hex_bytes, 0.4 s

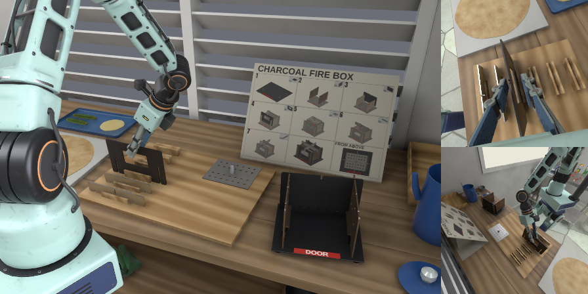R -254 544 940, -50 84 23, 43 1 90, 30. Base. Camera 1482, -2 51 86, 100 4 0

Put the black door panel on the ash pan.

7FF7FA81E7F180C7F1FFF800800800
